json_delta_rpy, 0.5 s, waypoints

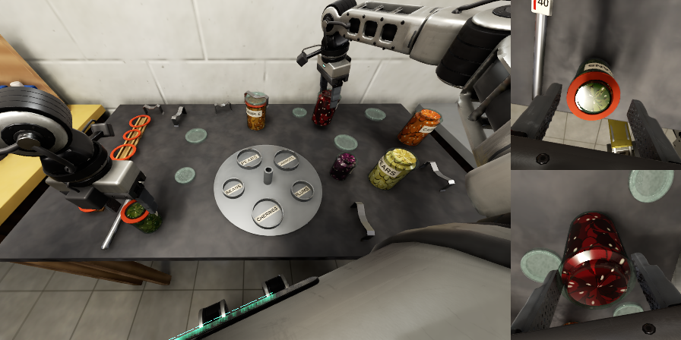R 542 -441 120, -4 -21 -98, 98 -20 0, 73. L 354 155 93, 0 0 -100, -38 -93 0, 70. Base. Head -20 52. Camera 111 -26 423, 58 -21 -78, -34 -94 0

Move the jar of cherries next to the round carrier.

{"right": {"position": {"x": -19.7, "y": 61.2, "z": 3.7}, "rotation": {"roll": 0.4, "pitch": 0.0, "yaw": -33.4}, "grip": 0.57}, "left": {"position": {"x": -0.2, "y": 0.3, "z": -0.1}}, "base": {"forward": -0.2, "left": 0.0, "turn_left": 0.0}}
